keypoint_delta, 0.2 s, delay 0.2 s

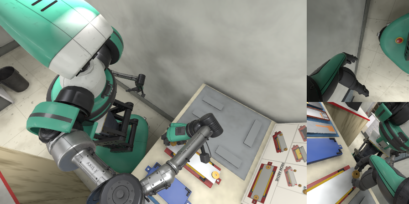R 65 656 177, -1 100 0, -99 -1 11, 30, tips 15 24 124, 24 69 126, 6 69 125, -10 40 66, -21 39 60. L -203 969 680, -80 60 9, -57 -69 -44, 96, tips 15 12 123, 21 -106 124, 4 -106 125, -13 -107 122, -28 -104 102. Base. Camera 1574, -3 86 51, 100 4 0

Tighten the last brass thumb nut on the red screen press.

R500500499473501493527501509t501516496i499490498m500489497r500500498l500500498 L500500500 B500500500
